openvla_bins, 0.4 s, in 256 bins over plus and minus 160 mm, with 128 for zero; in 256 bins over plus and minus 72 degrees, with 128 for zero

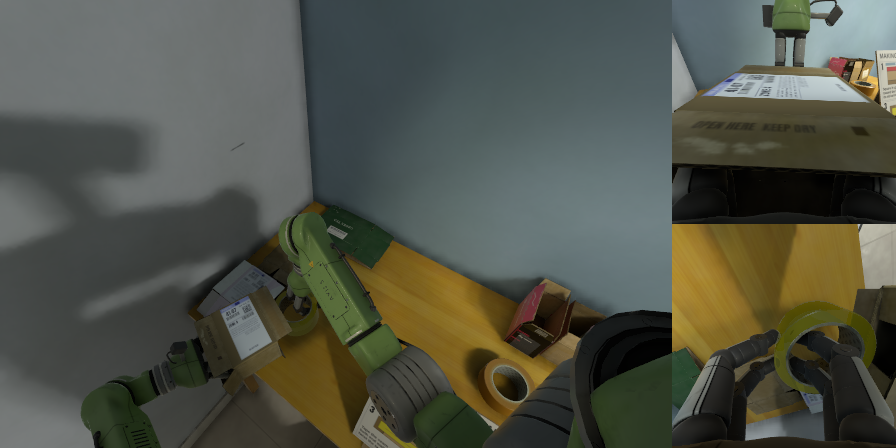R -62 192 759, 0 68 73, -84 39 -37, 11, tips 18 -12 145, 18 15 146, -18 13 145, -18 -13 146. L -212 260 696, 81 -30 50, 57 60 -56, 106, tips 18 62 149, 18 -59 152, -18 -60 152, -18 62 151. Base. Camera 832, 0 -69 -73

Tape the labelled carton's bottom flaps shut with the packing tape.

145 84 85 128 128 128 0 128 128 128 128 128 128 128 128 128 128 128 128 128 128 128 128 128 128 255 128 128 128 128 128 128 128 128 128 128 128 128 128 128 128
